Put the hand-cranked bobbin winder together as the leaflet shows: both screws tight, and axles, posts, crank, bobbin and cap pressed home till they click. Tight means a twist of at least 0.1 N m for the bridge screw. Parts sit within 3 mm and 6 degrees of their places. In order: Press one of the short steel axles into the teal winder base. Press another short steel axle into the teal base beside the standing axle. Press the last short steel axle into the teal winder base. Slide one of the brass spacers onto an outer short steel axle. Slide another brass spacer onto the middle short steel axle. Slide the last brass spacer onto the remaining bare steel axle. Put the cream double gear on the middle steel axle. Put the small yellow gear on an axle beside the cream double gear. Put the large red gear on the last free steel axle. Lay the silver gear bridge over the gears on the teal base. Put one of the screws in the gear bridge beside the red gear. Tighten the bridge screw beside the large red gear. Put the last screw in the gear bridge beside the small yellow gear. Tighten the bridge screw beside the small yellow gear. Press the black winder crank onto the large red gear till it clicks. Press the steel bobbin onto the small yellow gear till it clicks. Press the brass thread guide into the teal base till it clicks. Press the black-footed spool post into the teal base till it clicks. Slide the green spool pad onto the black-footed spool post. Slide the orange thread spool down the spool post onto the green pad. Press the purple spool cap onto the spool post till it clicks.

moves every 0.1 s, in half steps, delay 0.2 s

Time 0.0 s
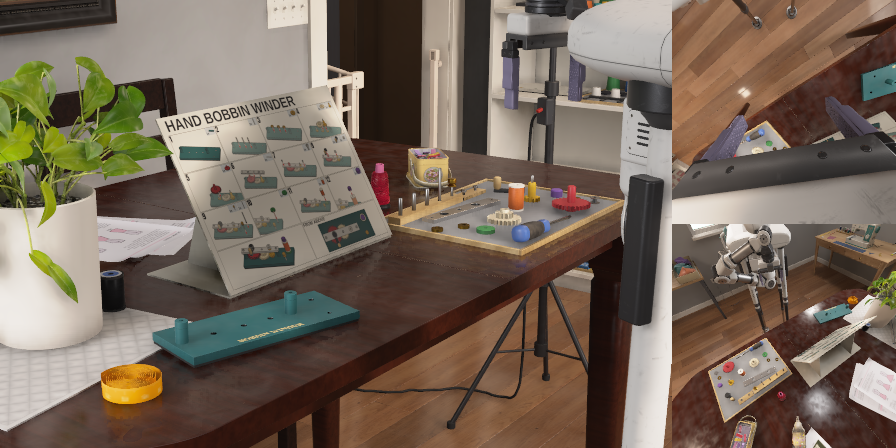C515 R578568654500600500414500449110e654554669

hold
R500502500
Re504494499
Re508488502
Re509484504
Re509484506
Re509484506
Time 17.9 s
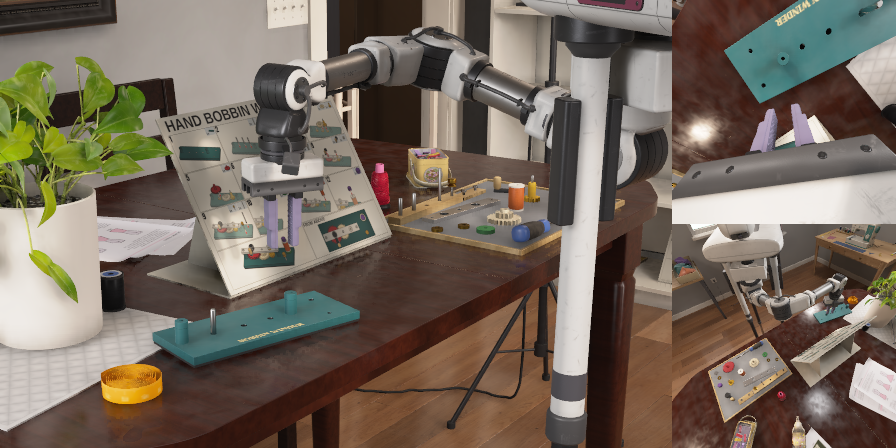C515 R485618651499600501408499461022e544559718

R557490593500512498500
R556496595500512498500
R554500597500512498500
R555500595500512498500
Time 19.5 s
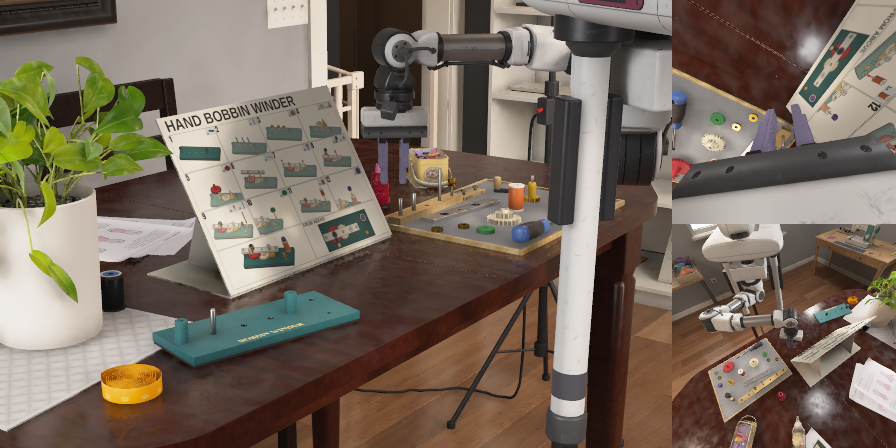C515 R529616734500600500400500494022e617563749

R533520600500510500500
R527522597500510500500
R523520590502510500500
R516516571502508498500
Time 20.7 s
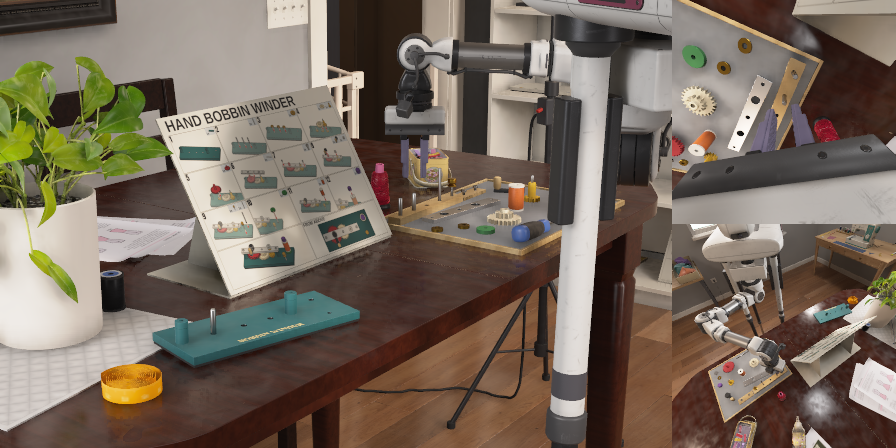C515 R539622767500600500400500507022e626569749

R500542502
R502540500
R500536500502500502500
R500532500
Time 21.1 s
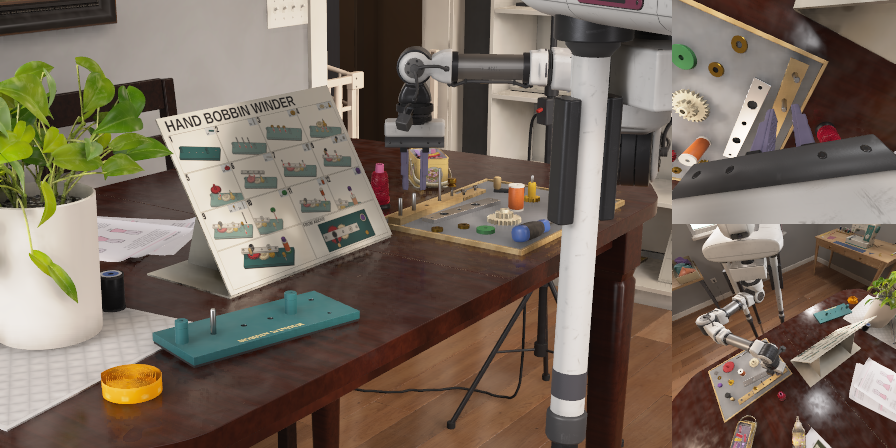C515 R539630768500600500400501507022e627573749

R500518500500500500500
R500506500
hold
R500500500500500500478
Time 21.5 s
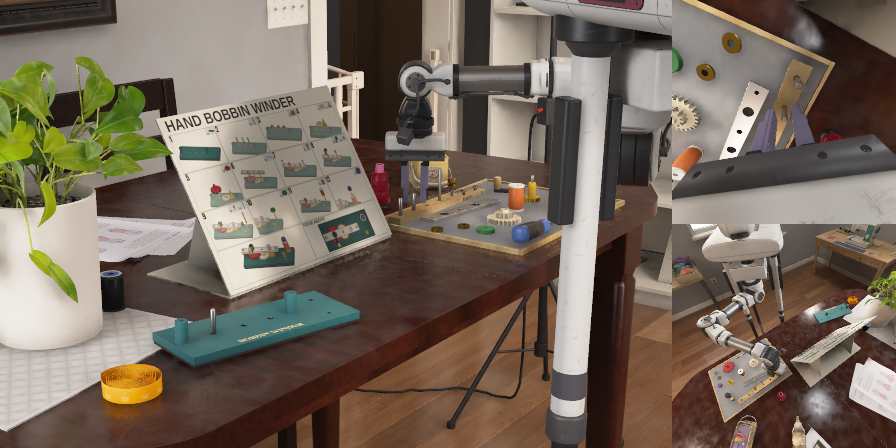C515 R539635768500600500400500507022e627575750

hold
hold
hold
hold
hold
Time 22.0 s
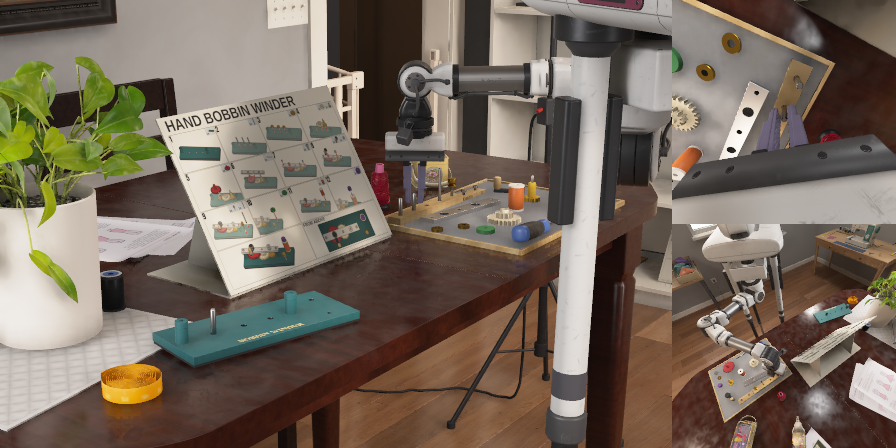C515 R539635768500600500400500507007e627575750

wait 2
R500474500
R500446498
R497422485
R493416466
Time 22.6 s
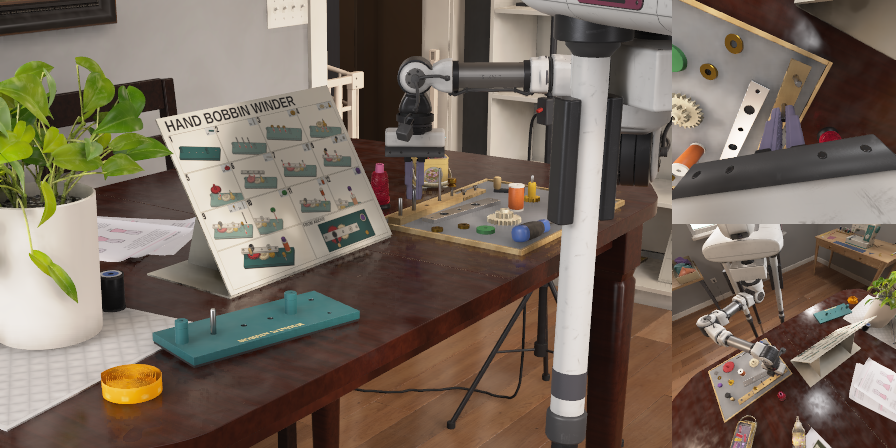C515 R539629767500600500400500507007e627572749

R484430438
R476450414
R473460403
R469464402500498500500
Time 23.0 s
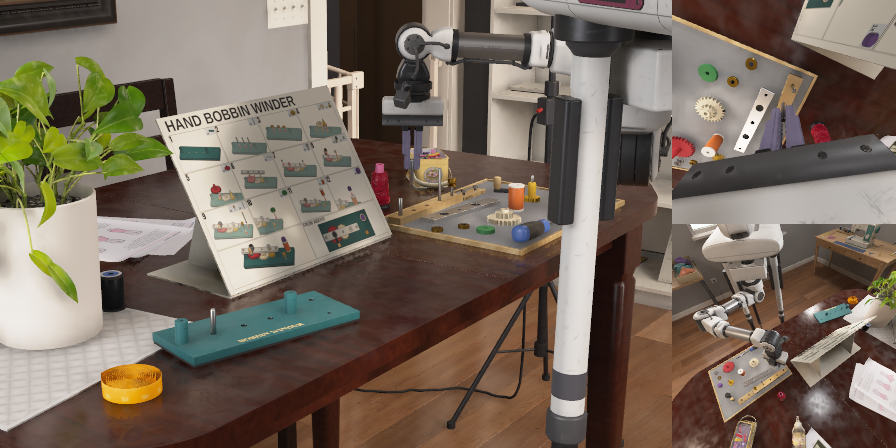C515 R535614755500600501400500507007e625564748

R467474402
R463482399
R461492398
R459498398
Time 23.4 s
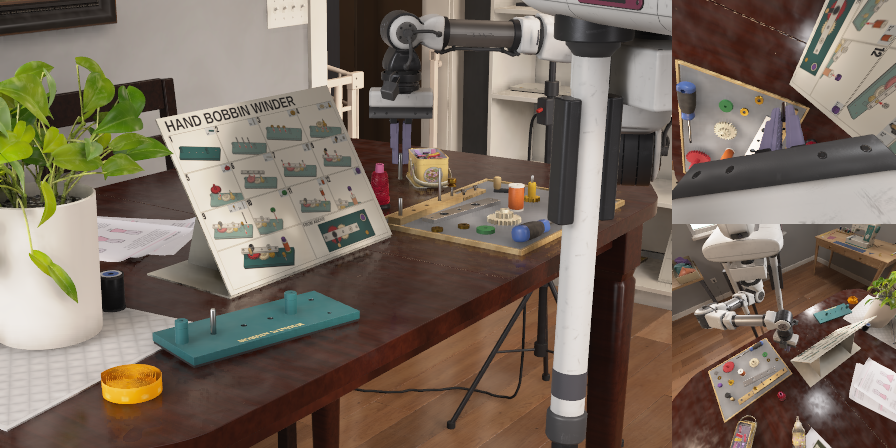C515 R528608734500600501400500506007e617558747

R457500400
R455500399500498502500e423500497
R455500401e415516497
R454500403e413508489
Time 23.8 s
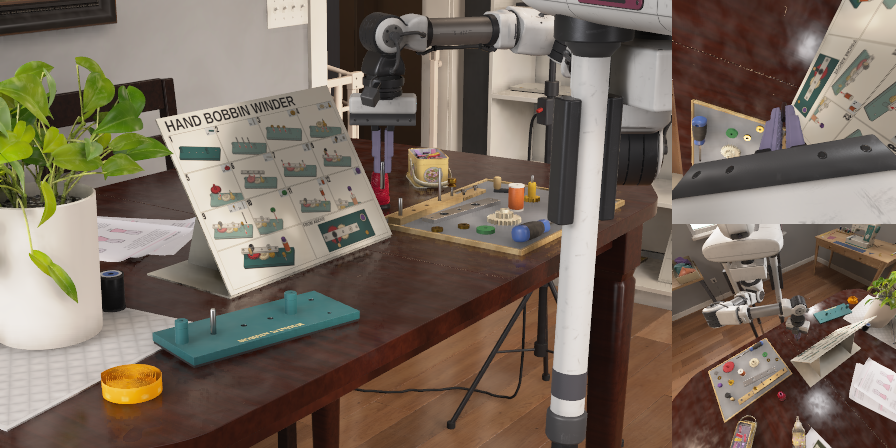C515 R519608712500600501400500506007e602555746

R452500403
R451500400
R450500402e404506471
R450500404500498502500e402520468
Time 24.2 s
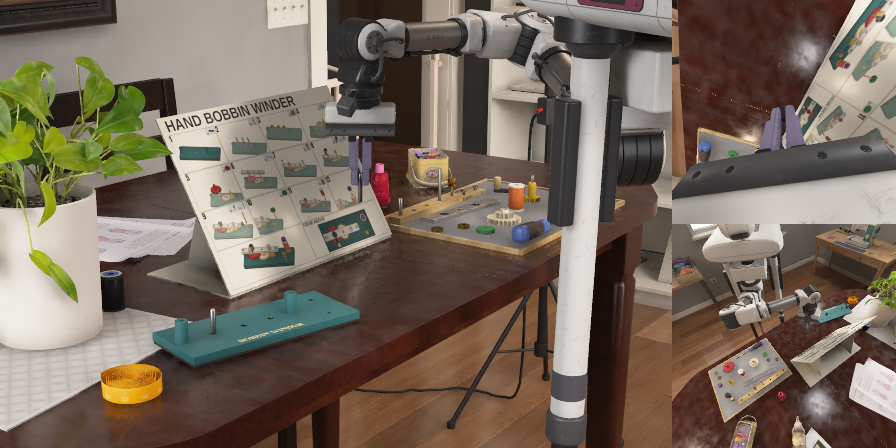C515 R509608690499600501400499505007e582554742

R450500404e406512459
R450500402
R450504402
R448512404
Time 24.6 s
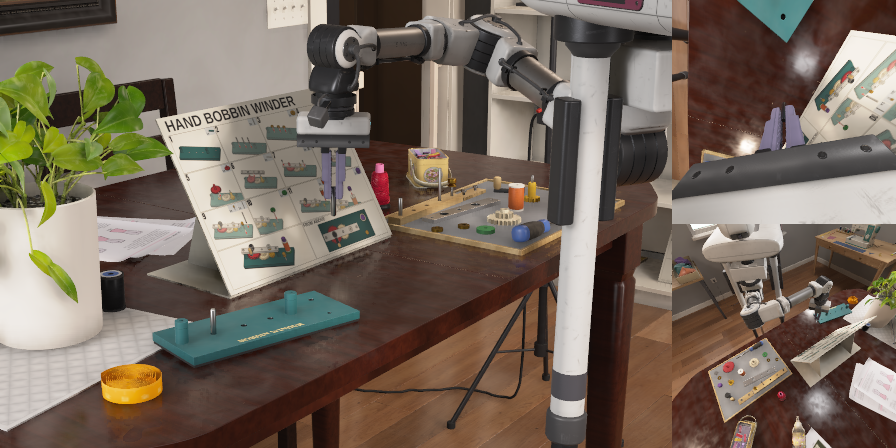C515 R498608670499600501400499505007e561556732

R447520408
R449524408500498502500
R449526408
R449526408
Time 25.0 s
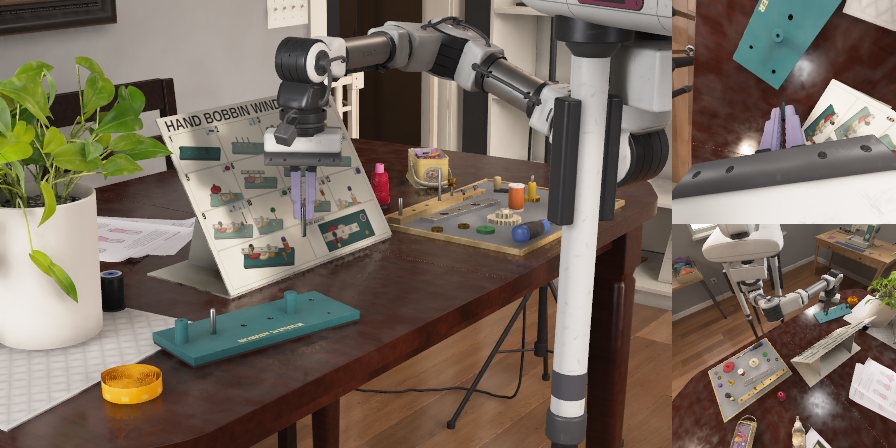C515 R486612649499600502400499504007e544557717

R447526408
R449526408
R452532415500498500500
R458538426
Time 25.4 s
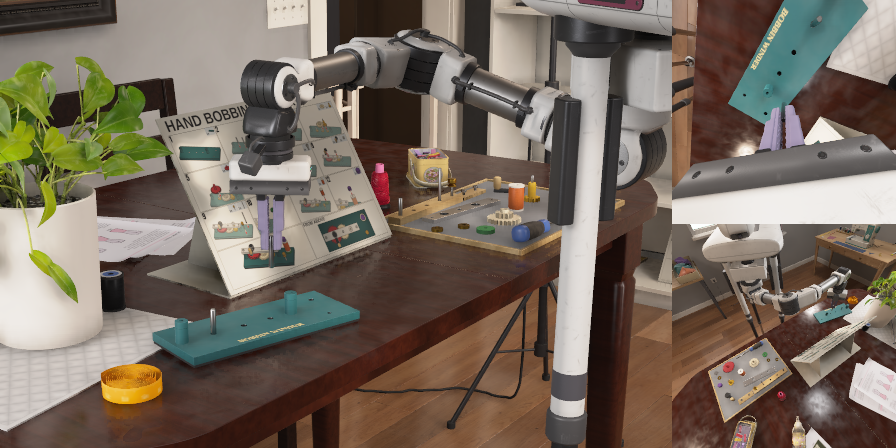C515 R475617629499600502400499504007e531560699

R473542454
R487542481
R495526497
R498510500
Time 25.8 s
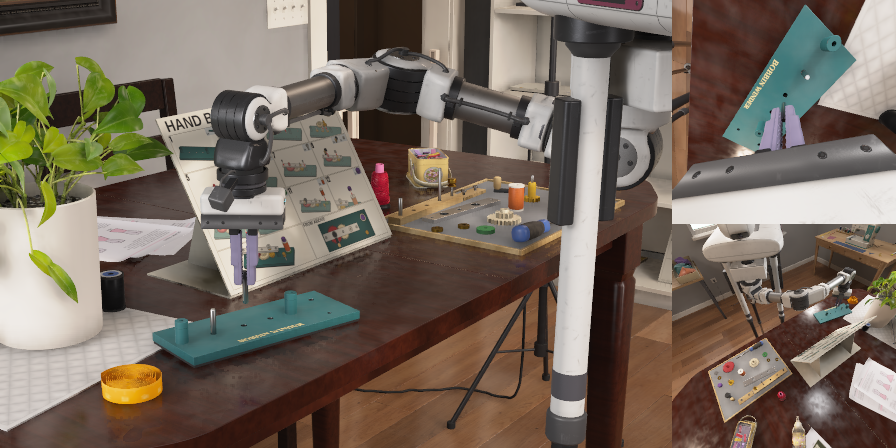C515 R469626618499600502400499503007e525566688

R500500500
hold
hold
hold
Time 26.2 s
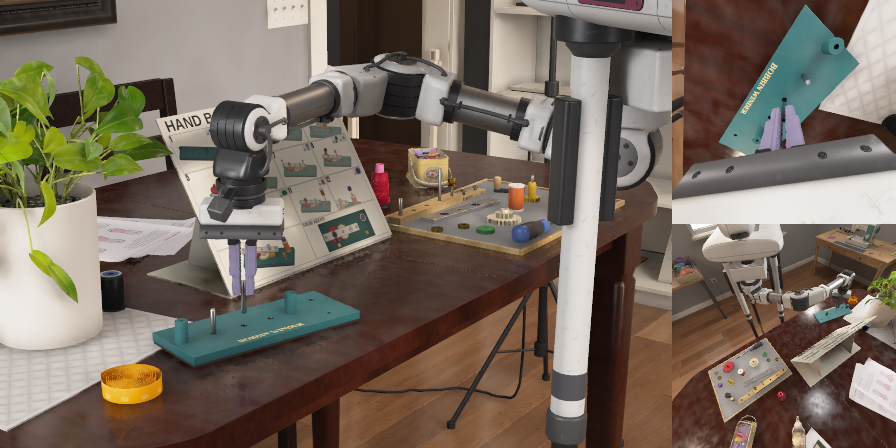C515 R469627618499600502400499503007e525566688

hold
R500500502
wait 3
R500502500
R500506500
R500510500
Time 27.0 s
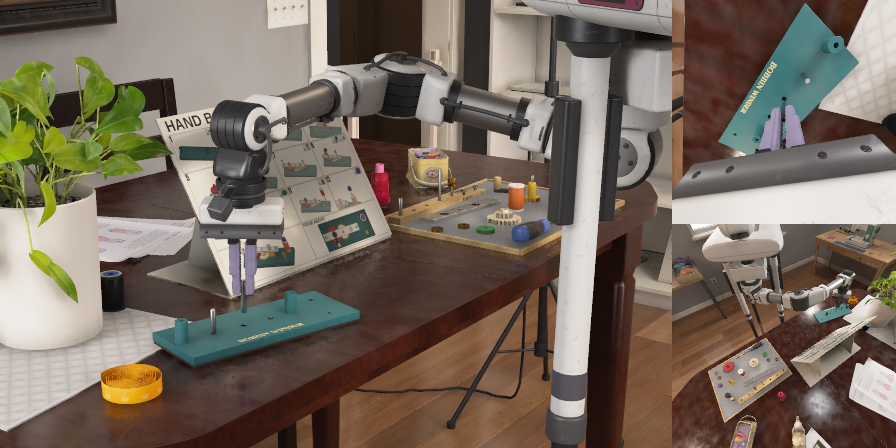C515 R469627618499600502400499503007e525566688

R500512500
R500512500
R500512500
R500512500
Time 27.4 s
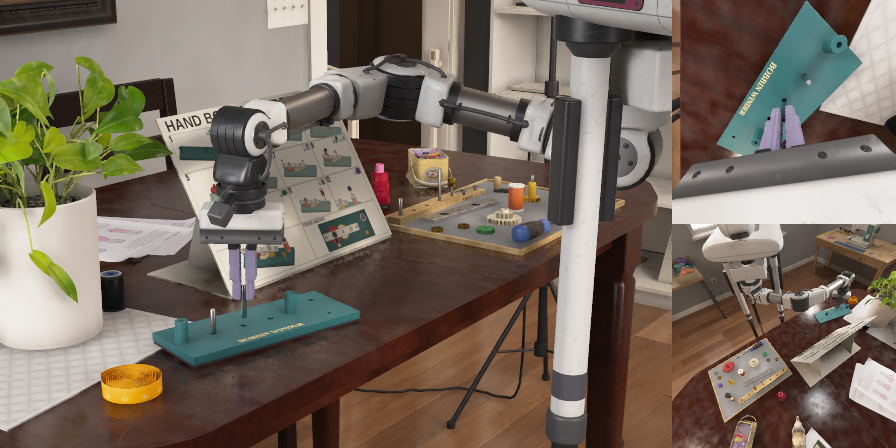C515 R469630618499600502400499503007e525568688

R500512500
R500512500
R500512500
R500510500
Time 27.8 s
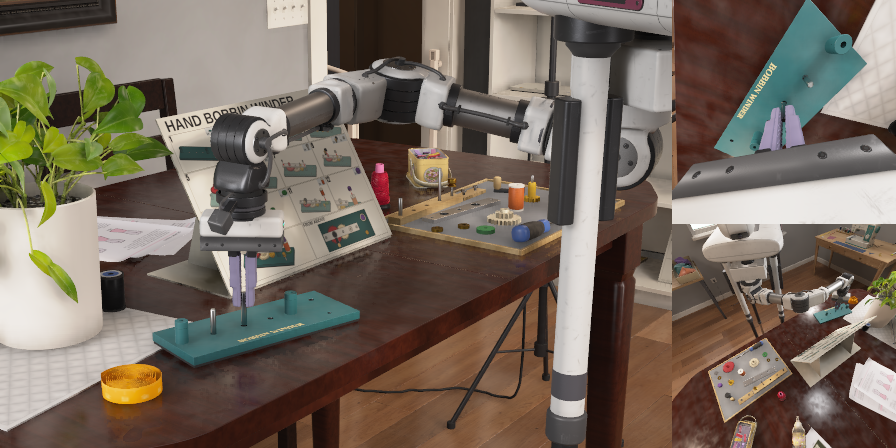C515 R469632618499600502400499503007e524569689

R500506500
hold
hold
R500506500
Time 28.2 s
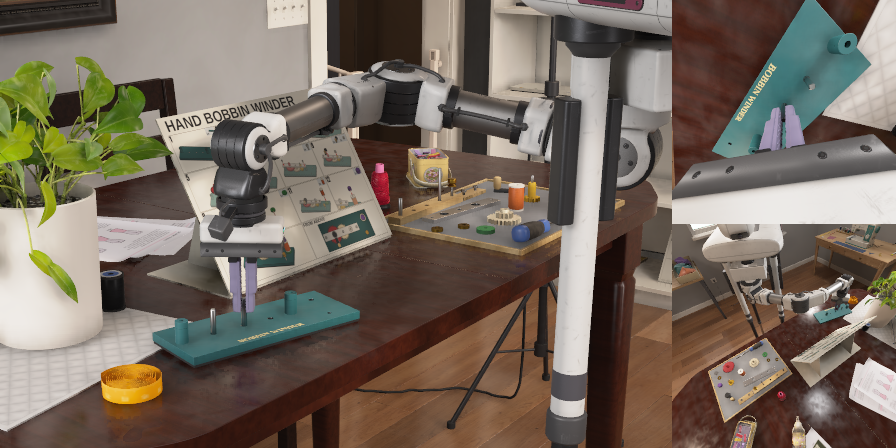C515 R469634618499600502400499503007e524570689

R500514500
R500518500
R500520500
R500520500
hold
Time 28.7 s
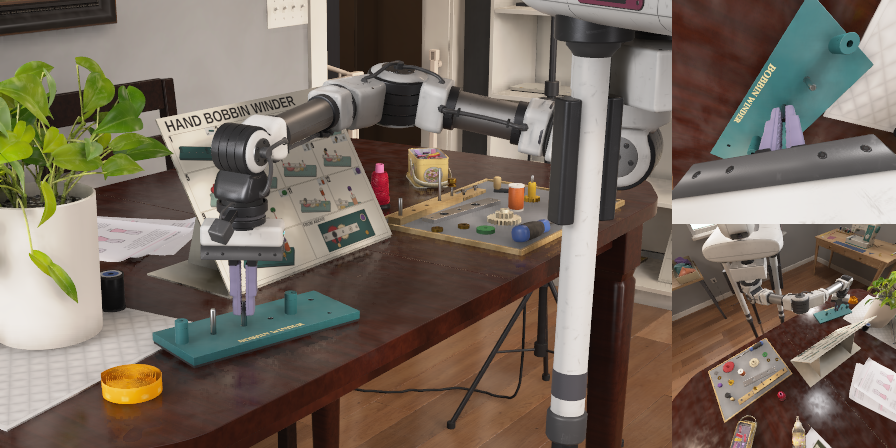C515 R469635618498600502400498503007e524570689

hold
hold
R500508500
R500500500500500500511
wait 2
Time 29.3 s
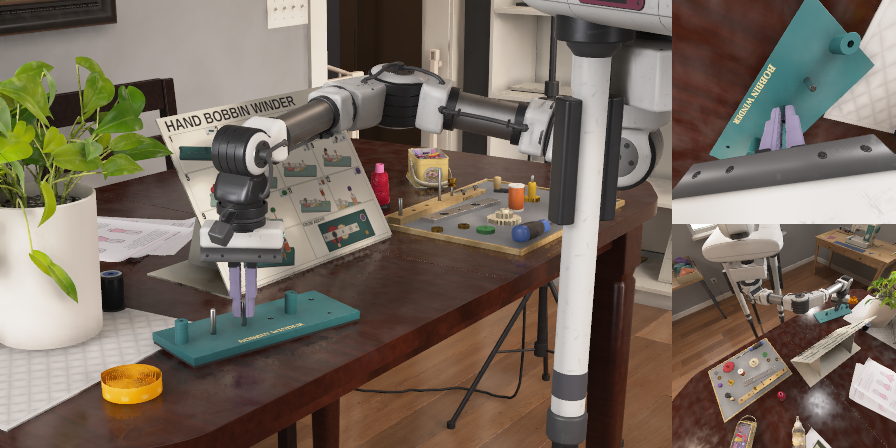C515 R469636618498600502400498503007e524570689

hold
hold
hold
R500498500
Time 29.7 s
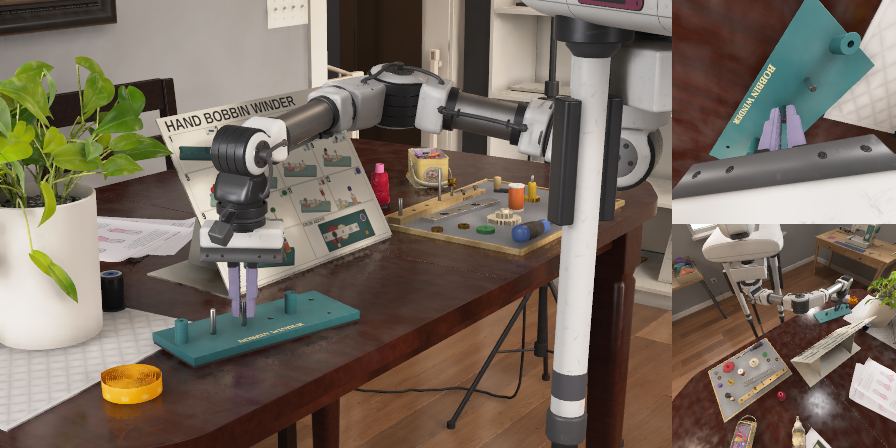C515 R469636618498600502400498503018e524570689

hold
hold
hold
R502474502
R504450509500500500504
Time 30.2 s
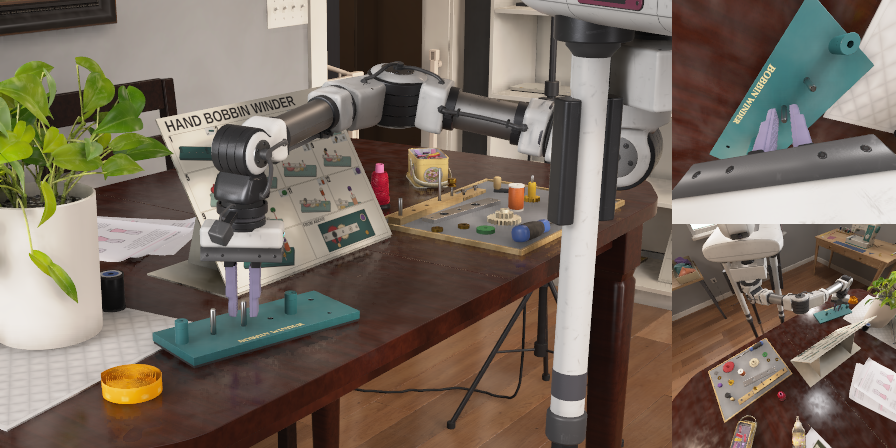C515 R469635618498600502400498503018e524570689

R522444535500502500500
R538454565500504500500
R548464585498506500500
R555474593498506498500
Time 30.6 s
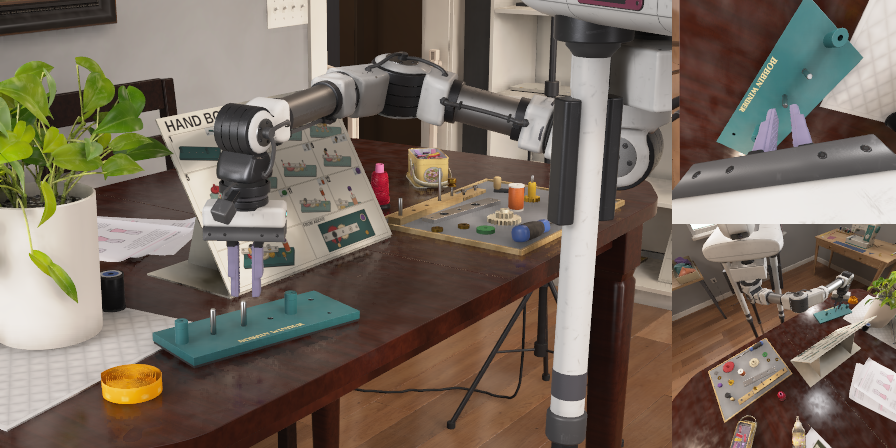C515 R472626623498600502400498504022e529564696

R556480595500506498500
R556480595500506498500
R558478595500506498500
R559480593500506498500
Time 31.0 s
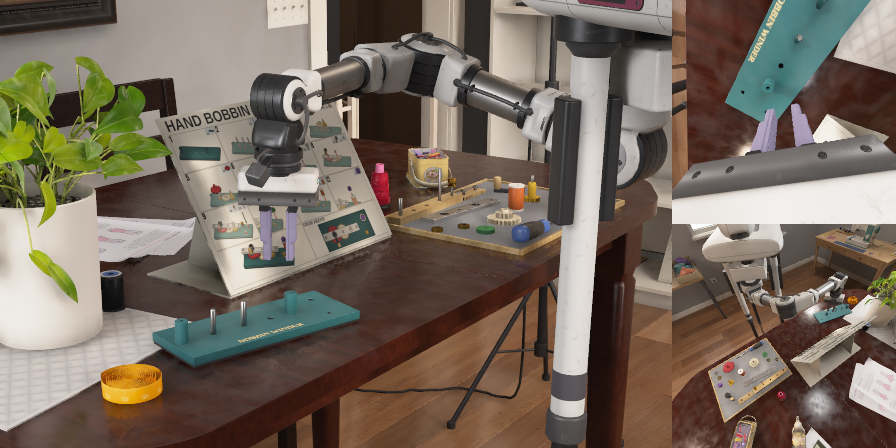C515 R483620643498600501400498508022e542560716

R559484593500506498500
R558490595500506498500
R558494597500506498500
R558498595500508498500
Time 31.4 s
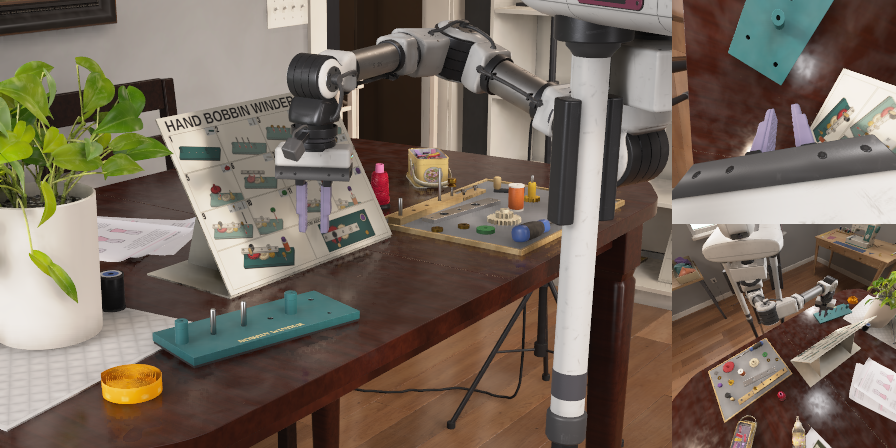C515 R496616663499600501401498513022e559557731

R558500595500506498500
R558500595500506500500
R556502597500506500500
R554502597500506498500
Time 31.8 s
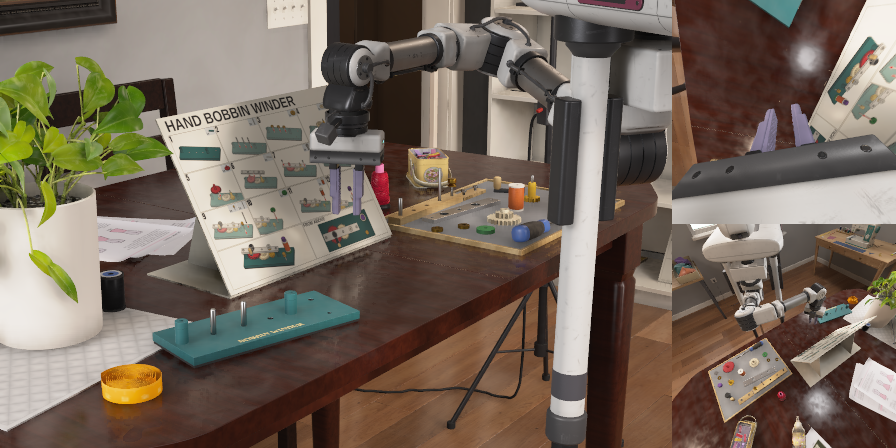C515 R509615684499600501401499517022e581559743

R554500598500506498500
R551500600500506498500
R547500599500506500500
R545500601500508500500
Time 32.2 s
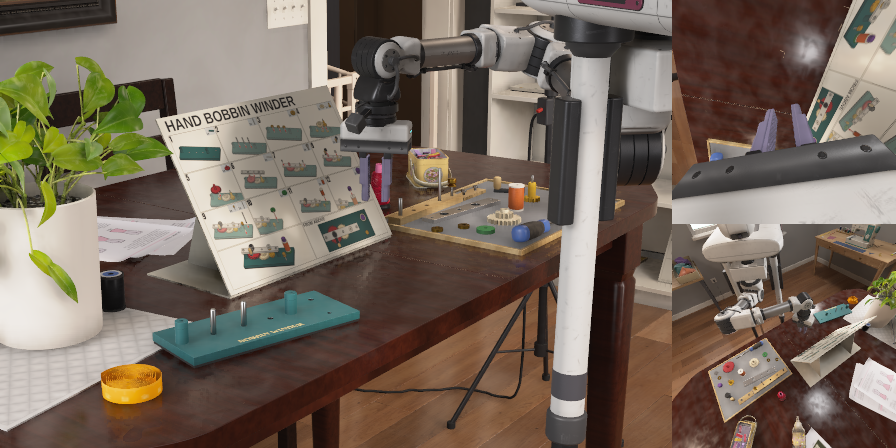C515 R521616705499600501402499522022e602562749

R540500604500508498500
R536502607500506498500
R527508607500506498500
R518516606500506500500
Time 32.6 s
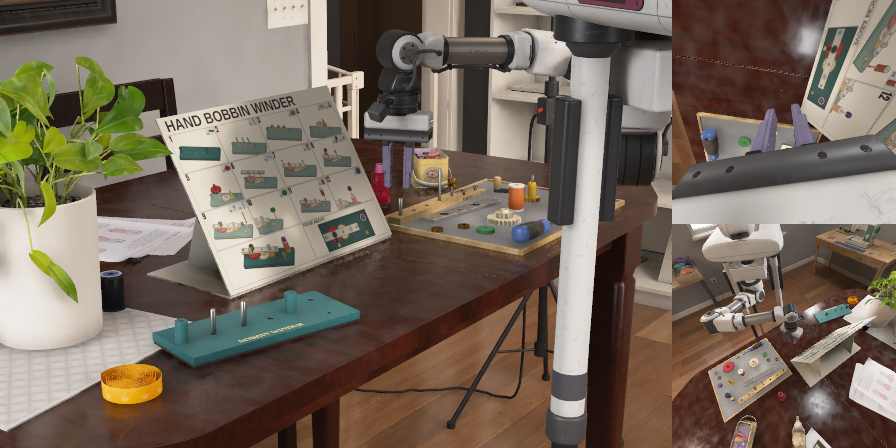C515 R530616727499600500404499527022e619566749

R506522601502506500500
R497526595502506500500
R491522576
R490516551500502500500
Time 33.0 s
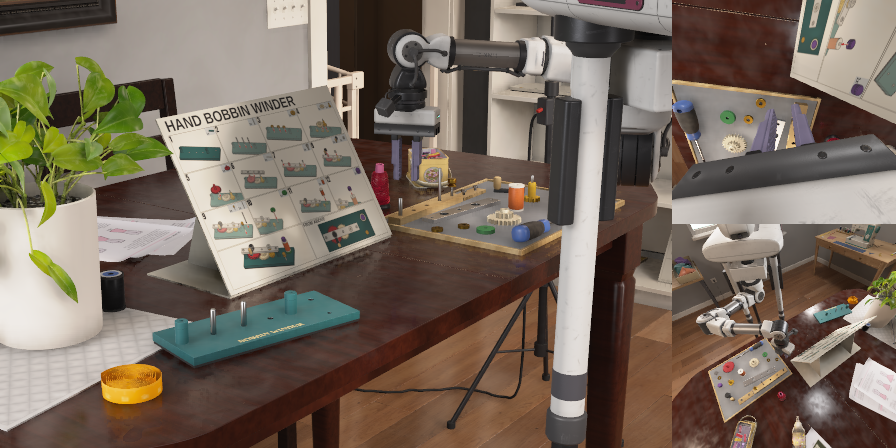C515 R533619749500600500405500531022e623570750

R491508527
hold
hold
hold
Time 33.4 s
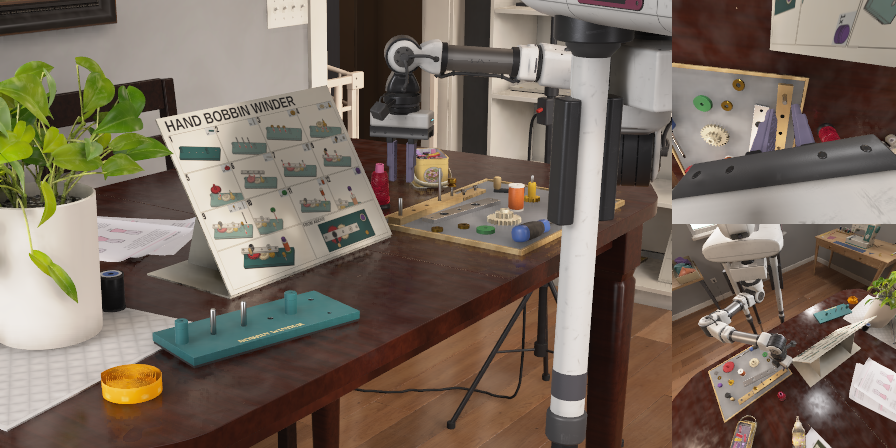C515 R532622759500600499405500532022e621572750

hold
hold
hold
R500500498
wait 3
R500518500
R500536500
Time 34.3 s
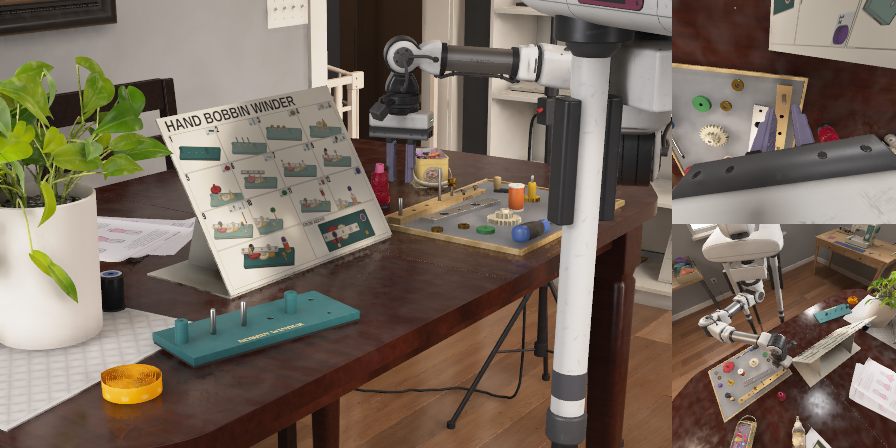C515 R532622759500600500405500532022e621572750

R500542500
R500540500
R500536500
R500532500
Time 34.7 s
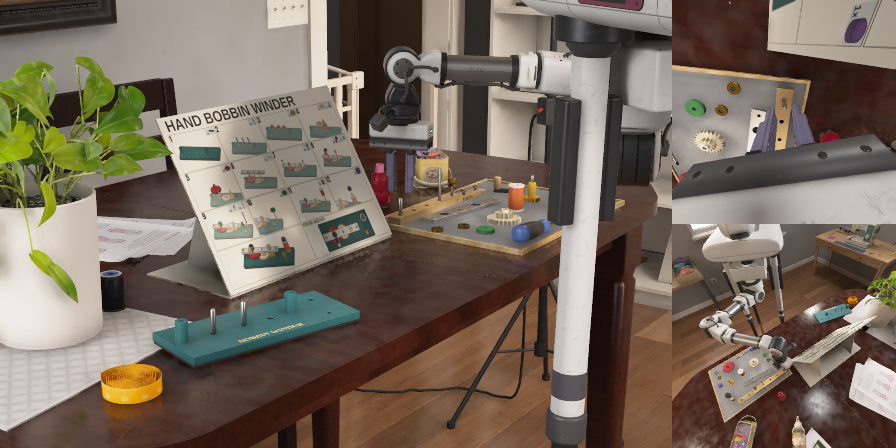C515 R532629759500600500405500532022e621575751

R500520500
hold
hold
R500498500500500500478
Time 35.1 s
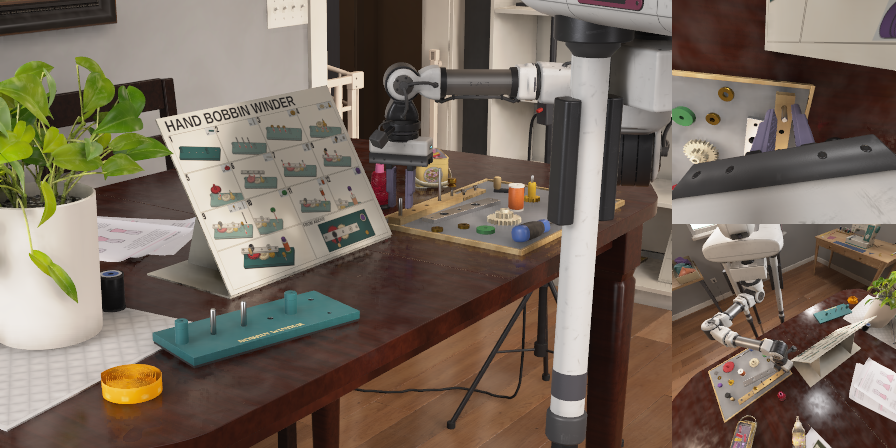C515 R532635759500600500405500532022e621578751

hold
hold
hold
hold
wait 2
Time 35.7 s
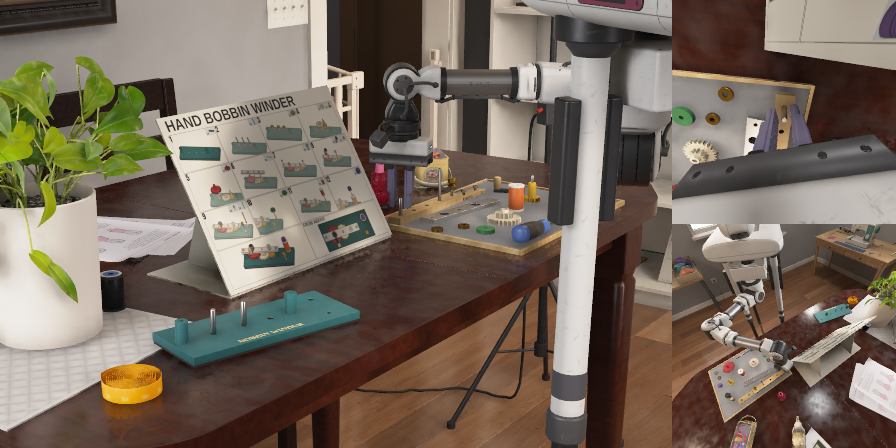C515 R532635759500600500405500532007e621577751

hold
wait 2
R500474500
R501446494
R510428471
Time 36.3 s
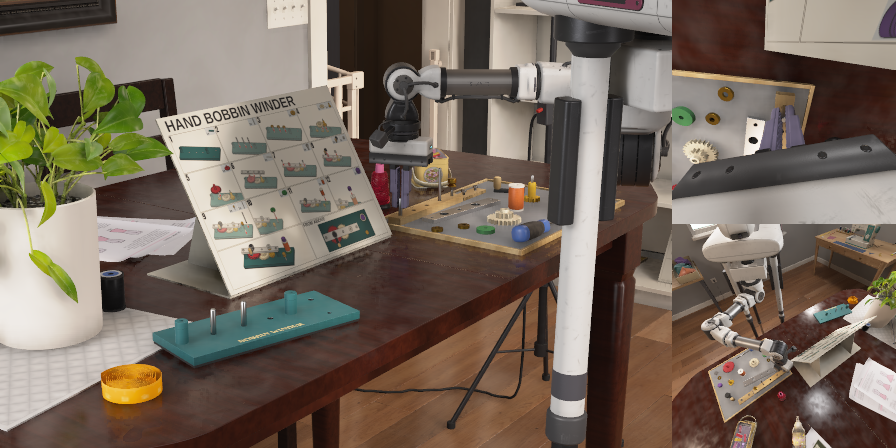C515 R532633759500600500405500532007e621577751

R517426446
R513430425
R506436411500500498500
R493446403
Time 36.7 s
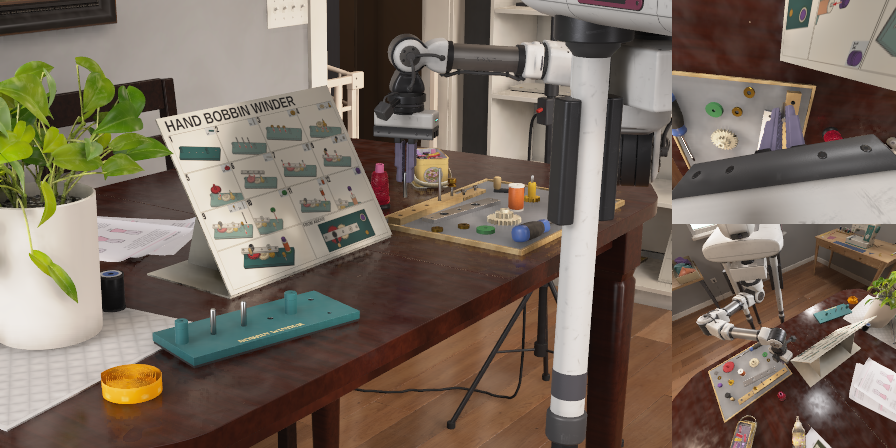C515 R534617748499600500405499532007e624568749

R482458398
R472476396498498500500
R466492395
R460500394
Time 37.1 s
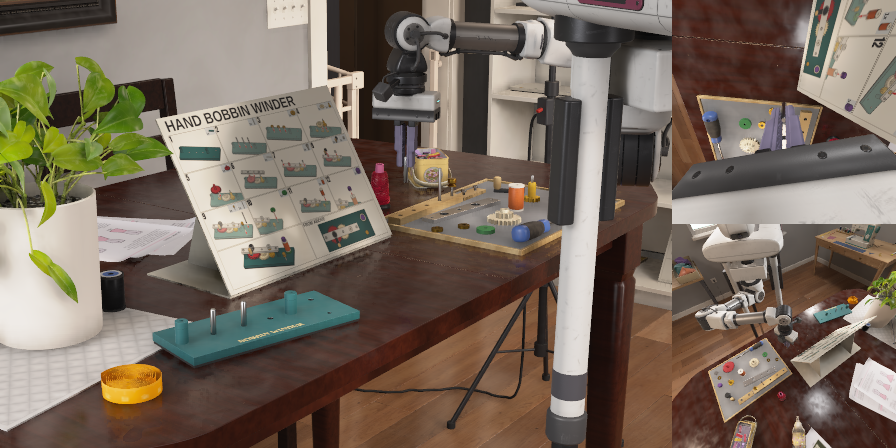C515 R531608727500600501405500532007e617560748

R456500395500500502500
R453500399
R451500400500498500500
R451500400500498500500e402492480
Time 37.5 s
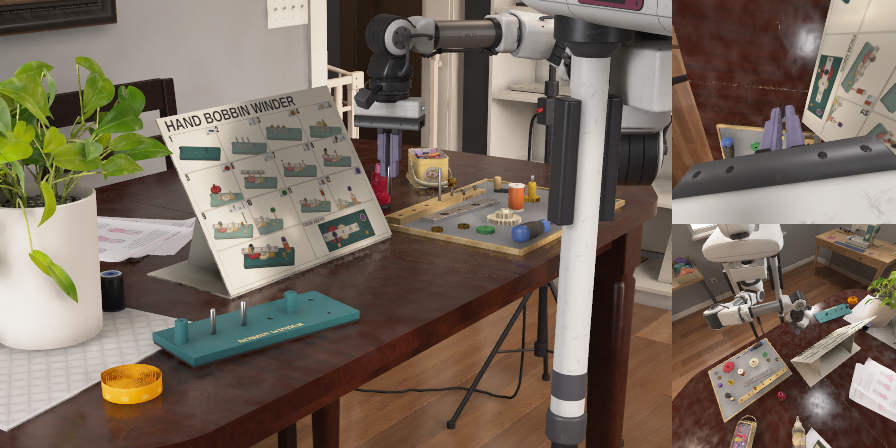C515 R521608705500600501405499532007e601555746

R449500400e394518481
R446500402e391518472
R446500402
R446500402500498502500
